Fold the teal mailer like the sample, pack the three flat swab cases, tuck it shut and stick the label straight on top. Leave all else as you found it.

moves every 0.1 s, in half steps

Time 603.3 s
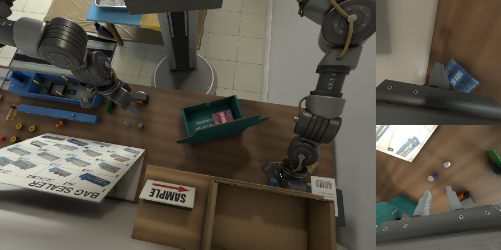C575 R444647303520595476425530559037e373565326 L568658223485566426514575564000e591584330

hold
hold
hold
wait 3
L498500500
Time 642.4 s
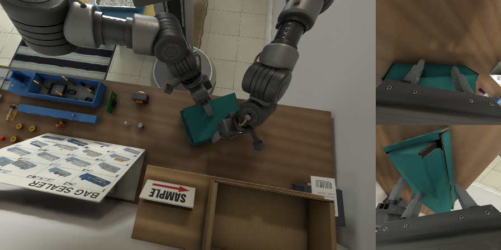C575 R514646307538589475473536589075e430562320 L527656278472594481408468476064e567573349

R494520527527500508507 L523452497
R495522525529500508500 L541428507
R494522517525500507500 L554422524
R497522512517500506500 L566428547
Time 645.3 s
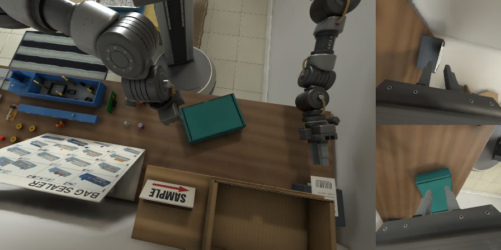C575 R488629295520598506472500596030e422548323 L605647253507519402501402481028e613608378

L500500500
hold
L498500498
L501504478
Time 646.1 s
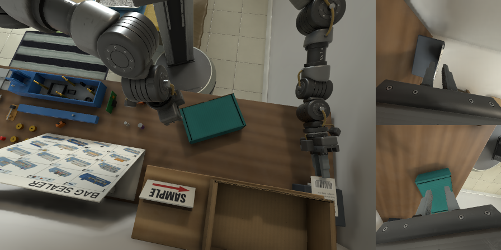C575 R488629295520598506472500596030e422548323 L606649242508517402502401483011e600612369

hold
hold
hold
L503504503
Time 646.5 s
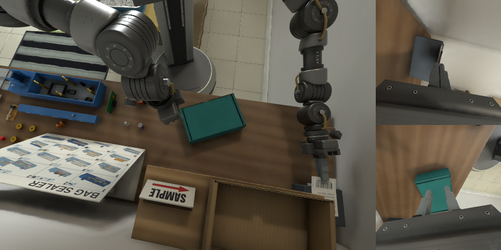C575 R488628295520598506472500596030e422548323 L606648241508516402500401484000e597612367

L504496511
L505478526e554464524
L507454542
L507430553
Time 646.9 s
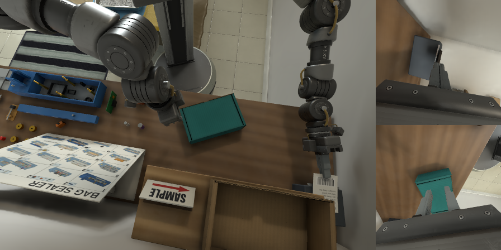C575 R488629295520598506472500596030e422548323 L607644245508517402501401483000e606607371

L504422556
L472434555502510498500
L431452553502522498500
L400472554503534497500
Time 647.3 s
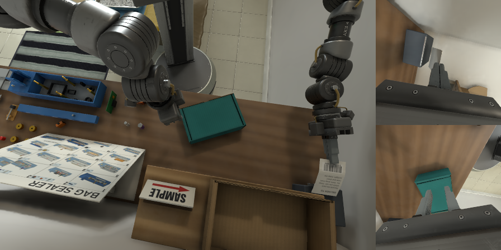C575 R488629295520598506472500596030e422548323 L602632255503518402500402482000e619598381

L394478555503540497500e532470533
L395482559505544497500e527470526
L395484559504546499500e522476523
L395490561502550498500e518484522
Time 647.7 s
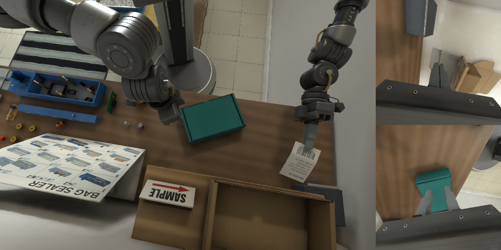C575 R488628295520598506472500596030e422548323 L582629266477520405493402481000e624593386

L395492561502550498500e512486513
L397498562500550498500e508488510
L395502561500552500500e502490500
L399504562500550500500e497498495
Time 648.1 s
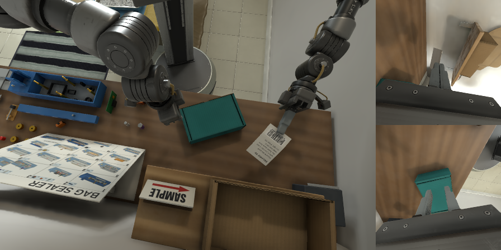C575 R488628295520598506472500596030e422548323 L563628278448521417486402483000e626590388

L397508562500550500500e492500488
L397512562498548500500
L397518562498546500500
L395518561498542502500
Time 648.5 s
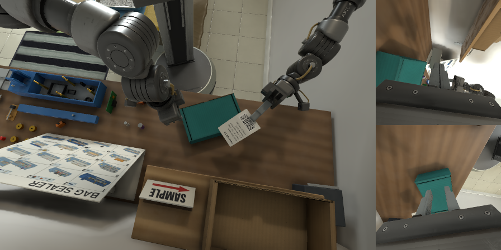C575 R488628295520598506472500596030e422549323 L543630290425521437482402489000e624591386

L399522560498536502500
L416520550498528500500
L440514534498516500500
L467508520
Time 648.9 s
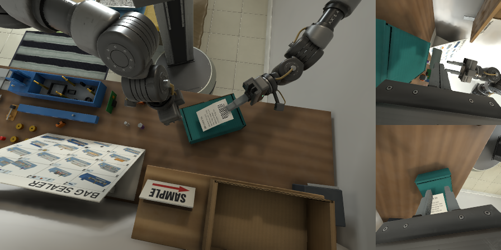C575 R488628295520598506472500596030e422549323 L528634299415520452480402494000e620594381

L486504509500502500500
hold
hold
R516506501 L506514501500502500500e495498495
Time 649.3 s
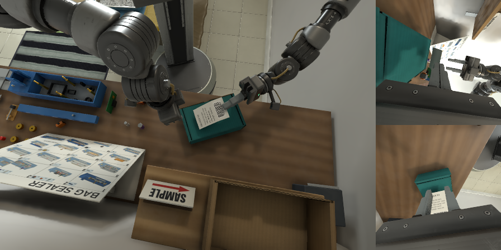C575 R488629295520598506472500596030e422549323 L525634301414520453480402494000e620594381

R533514501 L510526502502504500500e497502497
R549520500 L510530502502504498500e495510497
R555524500 L506526499503502495500
R559526502 L506522501503500488500
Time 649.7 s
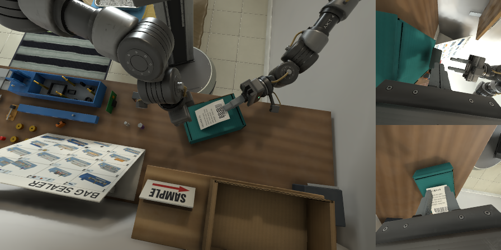C575 R496632295519598506472500596030e429551323 L527639301413522455479402494000e619595381

R557530502 L507524504504500480500
R551536503 L509526504508500473500
R546544504 L507526504508500471500
R536552504 L504524501508500473500
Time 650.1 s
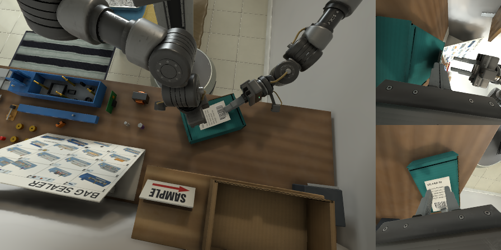C575 R506639296519598506472500596030e440556322 L528644302418536456464407490000e619590379

R526554503 L502522500507500477500
R517546506 L502516500506500483500
R511536504 L500514502505500487500
R505532503
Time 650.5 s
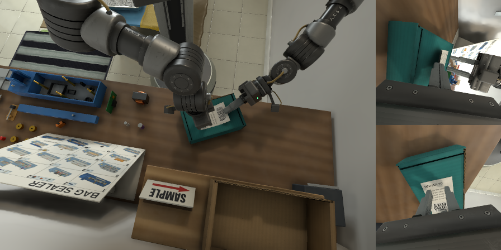C575 R510648296520598506472500596030e444563322 L529648302423548458453413486000e617585377

R502532500 L500502500
R500524500
R502508500
R506496501
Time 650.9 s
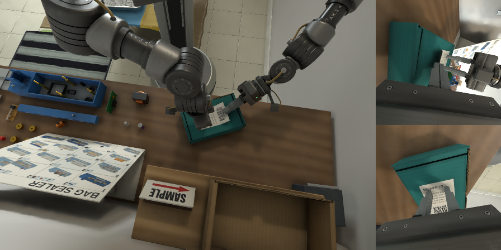C575 R510651297520598505472500596030e444565321 L529648302424549457452413487000e616585376

R516486503
R537482510
R552488515
R546508514
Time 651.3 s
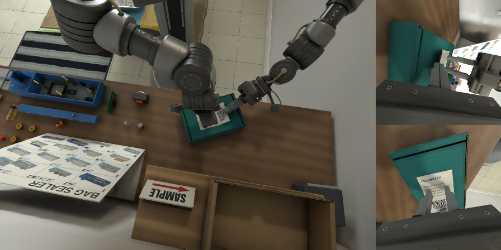C575 R516649298520598506472500596030e449564323 L529648302423549458452413487000e617585376

R527526508e525510507 L500500500500500500510
R508524502e508508502 L500496500
L502492500
L515488505
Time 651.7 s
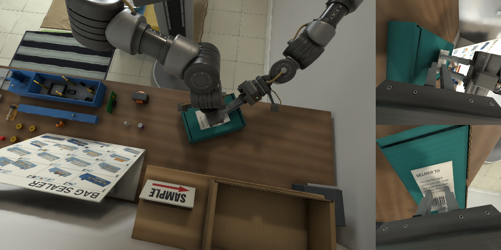C575 R520651299520598505472500596030e453565324 L528647302423549458452413487010e617585376

R500506500 L539486510
R502492500e500502500 L566472518e534470540
R512474503e509486506 L577462521502500500510
R533464509e529478516 L577446521
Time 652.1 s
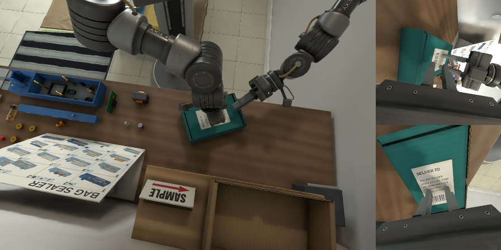C575 R521650299520598506472500596030e454565324 L539643304424549458452413486020e622580383

R552468517 L571438523500500500510
R547494518 L553440520
R531518509 L535454509
R510536500 L512474503
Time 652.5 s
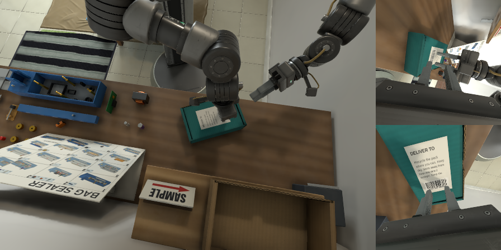C575 R529647302519598506472500596030e462564328 L550632308424548457453413486030e628574392

R500538498
R498524500 L498498500
hold
hold
